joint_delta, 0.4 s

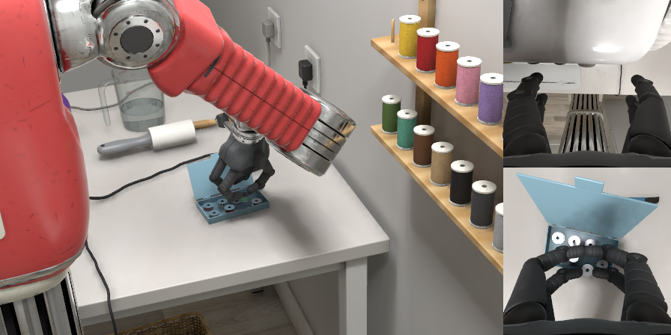R joints 17 44 -22 74 54 -63 71, 508 -454 37, 28 12 -95, 36 -93 -1, 0, tips 18 -9 130, 18 4 130, -18 15 130, -18 -15 131. L joints 68 14 -77 91 -113 97 -17, 471 -6 245, 0 0 -100, 0 -100 0, 126, tips 18 74 147, 18 -74 147, -18 -74 147, -18 74 147. Torso joints 558. Camera -876 -155 878, 85 -20 -49, -27 -96 -6

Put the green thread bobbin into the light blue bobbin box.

R510482498480477506533500t500502499i500498498m500496498r500503498
